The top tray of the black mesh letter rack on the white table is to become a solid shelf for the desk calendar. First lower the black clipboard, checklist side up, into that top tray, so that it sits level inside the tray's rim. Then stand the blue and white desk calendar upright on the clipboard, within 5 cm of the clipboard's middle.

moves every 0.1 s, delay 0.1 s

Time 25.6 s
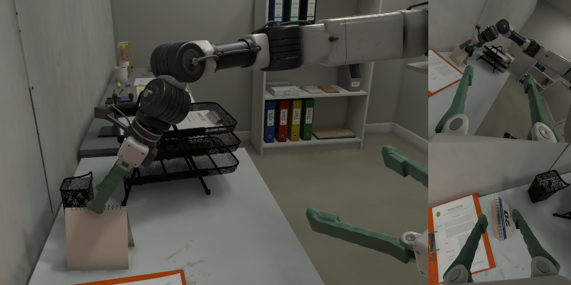C521 R438601430441581498496500600062e537531482 L544558363453507588579460546124e647570262

R495518498
R494521498
R494522499
R494521498
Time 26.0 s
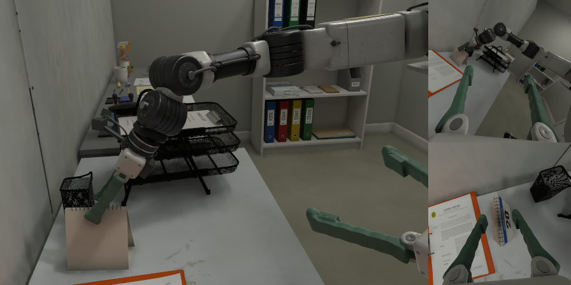C521 R435610430442581498496500600062e538535477 L544558363453507588579460546124e647570262

R495516499
R497511499
hold
R500502499
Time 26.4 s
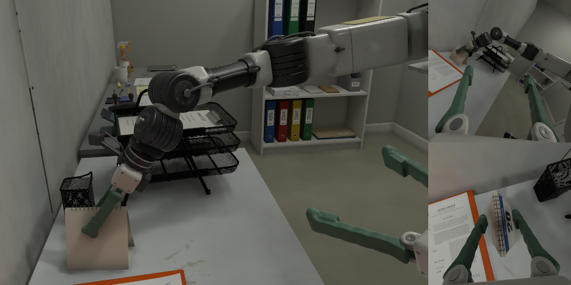C521 R434616429442581498496500600062e539538473 L544558363453507588579460546124e647570262

hold
hold
R500500500500500500460
R500500500500500500460
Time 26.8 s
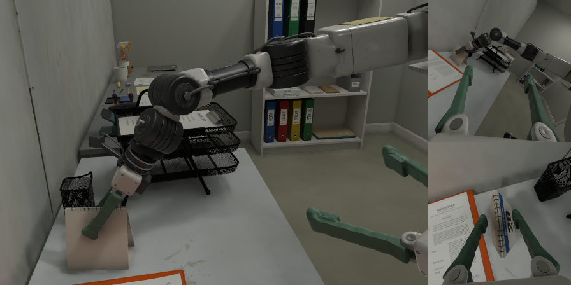C521 R434616429441581498496500600062e539538473 L544558363453507588579460546124e647570262

R500500500500500500460
R500500500500500500460
R500500500500500500460
R500500500500500500464
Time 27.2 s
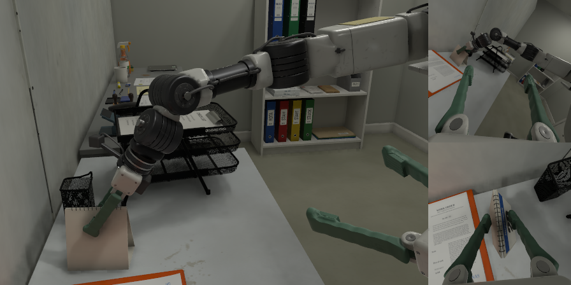C521 R434616429441581498496500600033e539538473 L544558363453507588579460546124e647570262

hold
hold
hold
R500499500
R500497500
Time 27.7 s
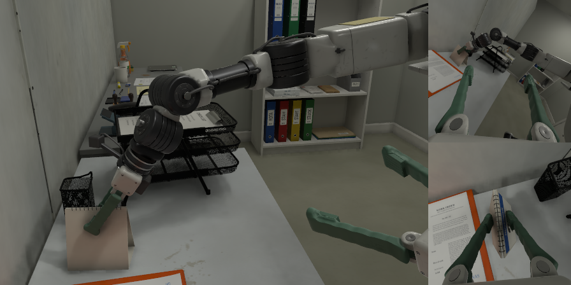C521 R434616429441581498496500600032e539538473 L544558363453507588579460546124e647570262

R500490500
R502482500
R503471501
R504460502
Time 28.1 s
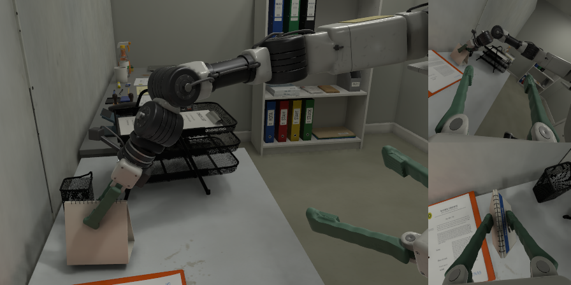C521 R434609429441581498496500600032e538534476 L544558363453507588579460546124e647570262

R505451502
R506447502
R506446501
R505446501
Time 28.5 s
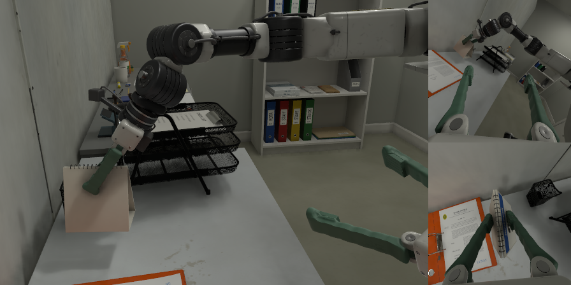C521 R437586430441581497495500600032e537522481 L544558363453507588579460546124e647570262

R505446502
R506446504
R509449511
R511453520500499500500
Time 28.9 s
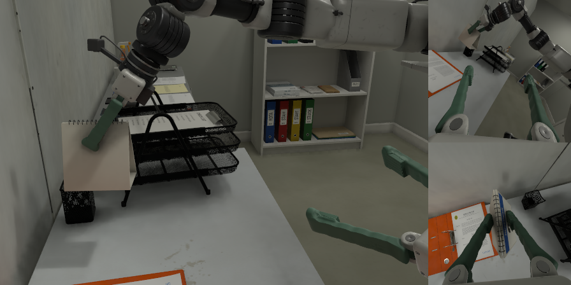C521 R439563432441581498496500600032e538509482 L544558363453507588579460546124e647570262

R513462532500498500500e502478536
R514471542500497499500e507477548
R516477547500497499500e511476554
R517480548500497499500e515474553
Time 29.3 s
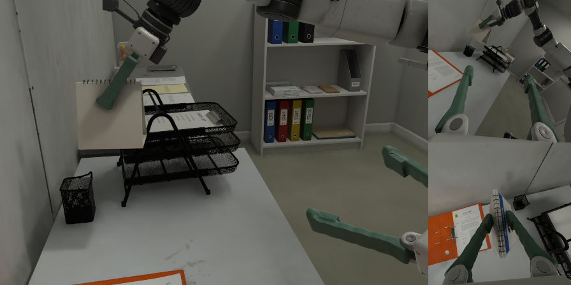C521 R445549448441580495492500600032e540500502 L544558363453507588579460546124e647570262

R517484549500497499500e519474552
R517486550500496499500e524476553
R518491551500496499500e524484550
R519494552499497499500e523495548
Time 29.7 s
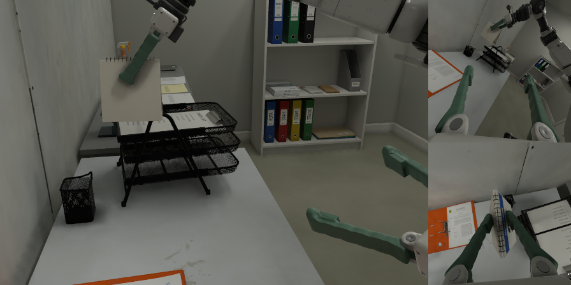C521 R453543470441581492486499599032e549490525 L544558363453507588579460546124e647570262

R518496551499497499500e523503546
R518499551500496499500e523508543
R517500551500496499500e525507540
R518500551500497500500
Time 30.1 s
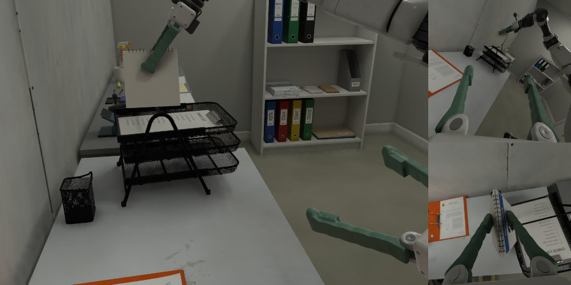C521 R460542493442581489481500598032e560493545 L544558363453507588579460546124e647570262

R518499551500497500500
R518500551500496499500
R517500551500496499500
R517500550500497500500
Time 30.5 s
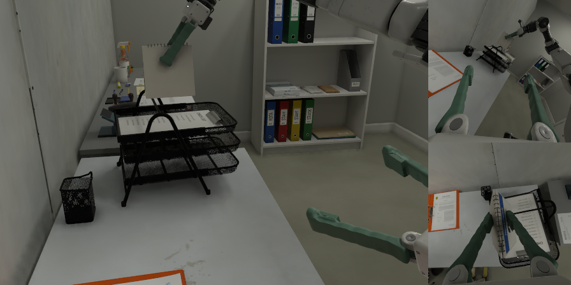C521 R467542515443581486476500597032e572498560 L544558363453507588579460546124e647570262

R517503548500497500500
R515507543
R508517528500499500500
R501527511
